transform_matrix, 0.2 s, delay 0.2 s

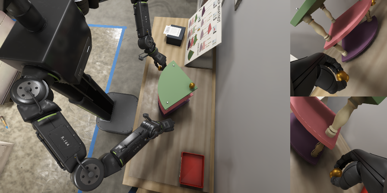R 515 -171 92, -1 0 -100, 86 51 -1, 20, tips 12 24 104, 20 55 105, 6 57 105, -9 36 47, -18 35 43. L 429 191 92, 0 0 -100, -94 33 0, 20, tips 13 -23 104, 20 -56 105, 6 -55 106, -9 -36 47, -18 -35 42. Base. Camera 491 -308 941, -14 32 -94, 98 17 -8
right matrix: -0.507 0.862 -0.008 0.515 0.862 0.507 0.003 -0.171 0.006 -0.006 -1.000 0.092; gripper: 0.020; thumb: 0.012 0.024 0.104; index: 0.020 0.055 0.105; middle: 0.006 0.057 0.105; ring: -0.009 0.036 0.047; little: -0.018 0.035 0.043
left matrix: -0.332 -0.943 -0.002 0.429 -0.943 0.332 0.001 0.191 0.000 0.003 -1.000 0.092; gripper: 0.020; thumb: 0.013 -0.023 0.104; index: 0.020 -0.056 0.105; middle: 0.006 -0.055 0.106; ring: -0.009 -0.036 0.047; little: -0.018 -0.035 0.042
base: 0.000 0.000 0.000

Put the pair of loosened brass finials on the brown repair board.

right matrix: -0.305 0.952 0.004 0.517 0.952 0.305 0.004 -0.167 0.002 0.005 -1.000 0.054; gripper: 0.005; thumb: 0.013 0.034 0.101; index: 0.019 0.051 0.104; middle: 0.006 0.052 0.103
left matrix: -0.374 -0.927 -0.002 0.426 -0.927 0.374 0.000 0.195 0.000 0.002 -1.000 0.055; gripper: 0.005; thumb: 0.014 -0.034 0.101; index: 0.019 -0.049 0.104; middle: 0.006 -0.052 0.105
